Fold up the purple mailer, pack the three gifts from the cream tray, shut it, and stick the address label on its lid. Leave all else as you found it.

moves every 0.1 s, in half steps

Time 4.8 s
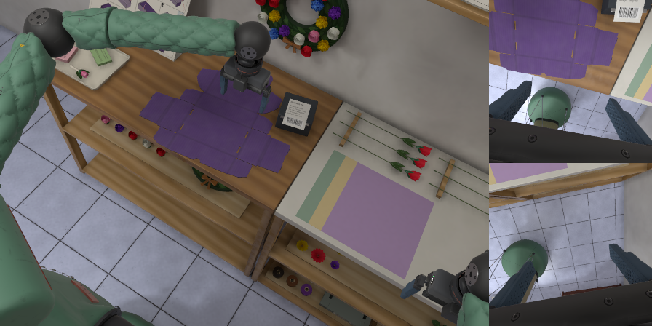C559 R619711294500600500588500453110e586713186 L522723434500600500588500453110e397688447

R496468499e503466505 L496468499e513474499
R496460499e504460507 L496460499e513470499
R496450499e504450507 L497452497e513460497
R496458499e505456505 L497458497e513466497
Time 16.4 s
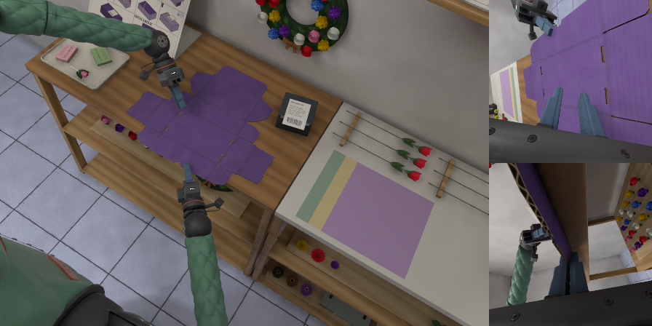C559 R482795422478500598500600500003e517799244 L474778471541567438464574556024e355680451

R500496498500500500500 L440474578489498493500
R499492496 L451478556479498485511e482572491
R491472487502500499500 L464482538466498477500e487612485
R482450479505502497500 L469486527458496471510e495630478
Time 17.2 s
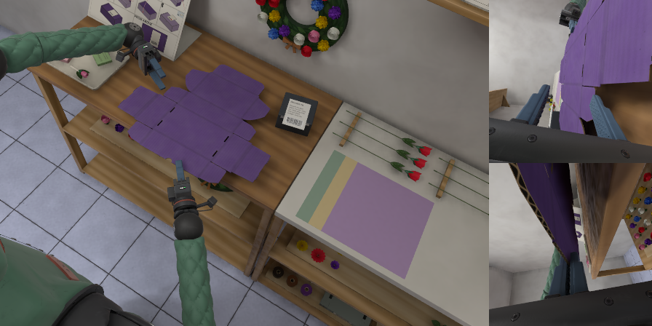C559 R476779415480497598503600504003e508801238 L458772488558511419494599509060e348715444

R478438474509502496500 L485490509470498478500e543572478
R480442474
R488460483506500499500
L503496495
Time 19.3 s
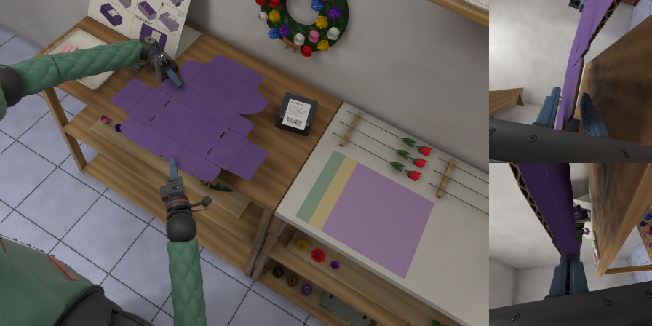C559 R473770411480493598505600508003e502802236 L475770478559500419499600500030e356731438

L515496487
hold
hold
hold
hold
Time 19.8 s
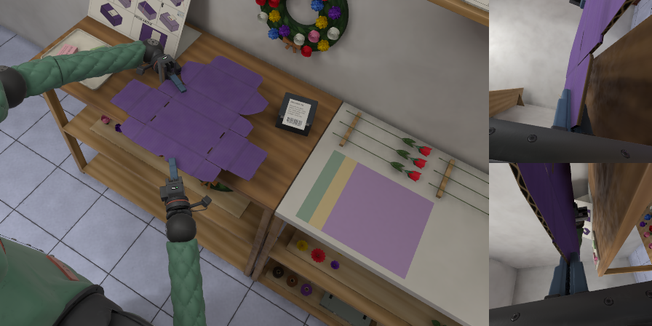C559 R473770411481493598505600508003e502802236 L477770476559500419500600500003e356732438

R500494498493500504500e501502513 L501496496509500496500
R500492498478500515500 L501494496521500489500
R502490499473500518500 L499492496529500482500
R500488498476500515500 L498490493534500480500
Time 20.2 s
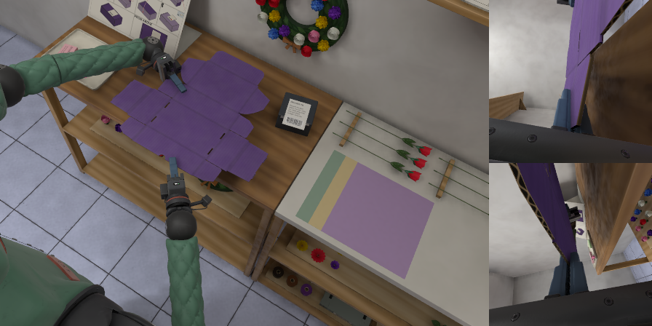C559 R473769411480504598497600495003e499803237 L477769476559506419507599512003e355731438

R501488502483500510500 L499492496534500480500
R504488507485500511500 L502492499534500480500e499490504
R508490510483500512500 L504494501536500480500
R509488513478502513500 L504496499538500479500
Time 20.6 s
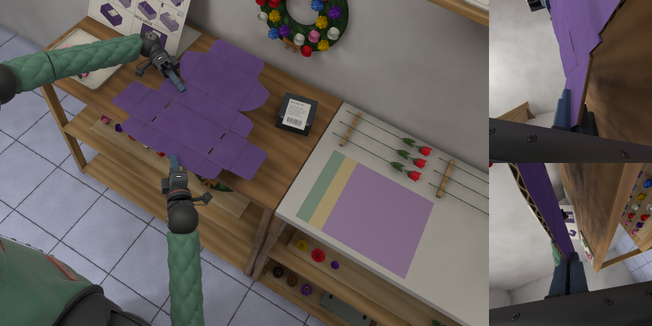C559 R474768413479516597489598482003e496804242 L477768477561516422521591535003e351729439

R509486515476502515500 L502500499538500479500
R510486517471502518500 L501502496539500477500
R512486519469502519500 L501504496539500477500
R514488520467502519500e504504585 L499506494539500477500
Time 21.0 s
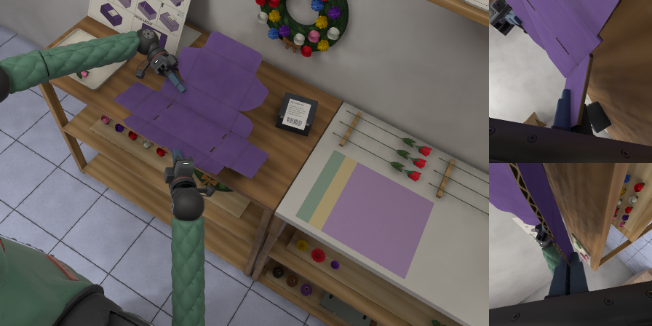C559 R476765416476532592478590463003e494805253 L477770477564527428535573558003e346729438

R515490522467502519500e508500593 L499508494539500475500e479508493
R517492525467502519500e506496594 L500508492539500475500
R516490527464502520500e504492602 L498508491539500477500
R517490531459502523500e507486613 L497512487541500475500
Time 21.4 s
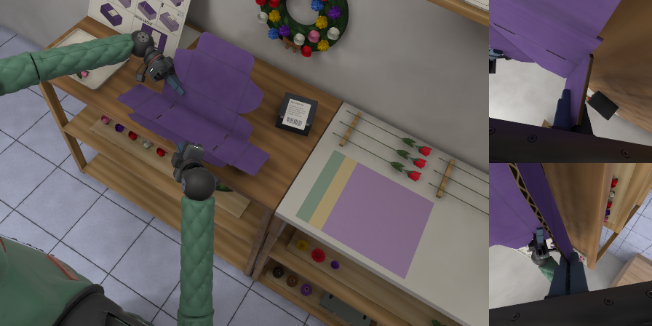C559 R479763420469549581466574442003e496805270 L477772477570536438545546577003e338730436

R519492533455502524500e510480620 L497516487542500473500
R520494536453502525500e511474620 L497516487542502473500
R521496538453504525500 L498520485539502475500
R523498539455504524500 L498520485539502475500
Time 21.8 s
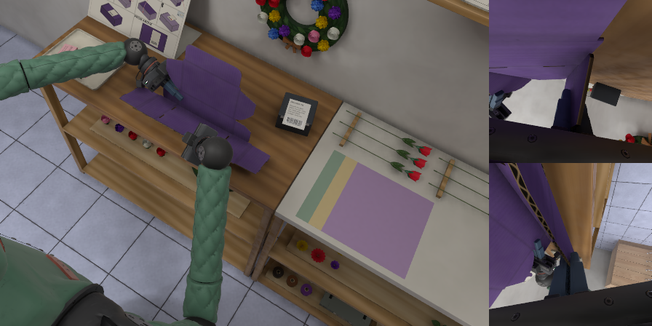C559 R483762427458567561454543422003e498801293 L476777475577540450550510586003e331734432

R519508531459502523500 L499518489530502481500
R513526522464502520500 L503514495513502489500
R507544512467502517500 L506508499500502498500
R505550505471504516500e506490524 L506506499494502501500
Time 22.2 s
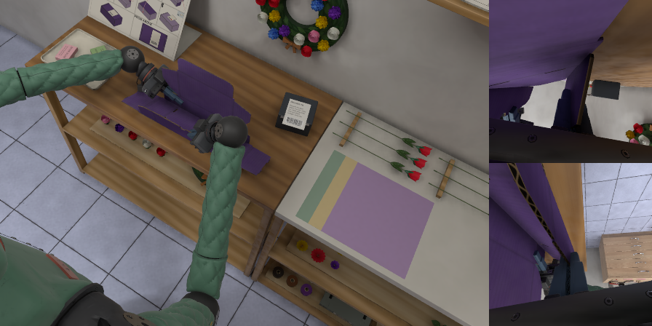C559 R486767432446573542450513414003e498797305 L476781475580540456551493586003e329738429

R503550505474502514500e531488516 L505506497493502502500
R503546503476502513500e549486510 L505502497493500502500
R503544503478502513500e553484509 L503500497493500502500
R503546505479502511500e543484511 L503500497
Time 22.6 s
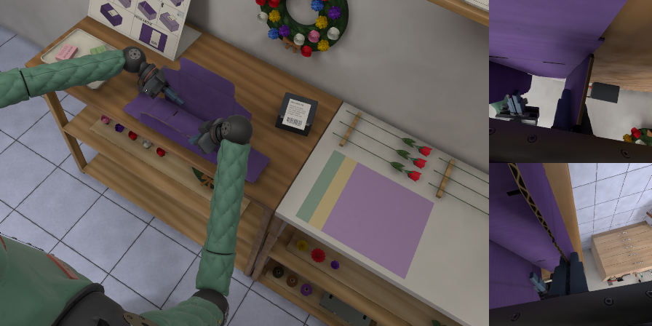C559 R486777433439574529449492414003e506795306 L477783476580539454551498586003e331738429

R503534503484500508500 L503500497496500501500
R502516500491500504500
L501496496
hold
